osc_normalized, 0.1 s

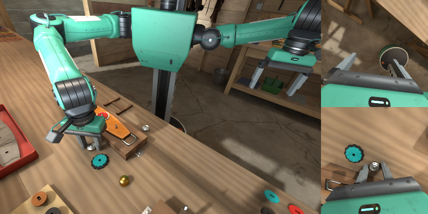R 690 -68 13, -1 0 -100, 19 -98 0, 40. L 414 474 216, 0 0 -100, 0 -100 0, 110. Base. Camera 938 207 430, -78 -16 -60, -27 96 8

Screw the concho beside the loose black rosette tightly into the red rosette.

[0.000, 0.000, 0.000, 0.000, 0.000, 0.000, 1.00, 0.000, 0.000, 0.000, 0.000, 0.000, 0.000, -1.00, 0.000, 0.000, 0.000]
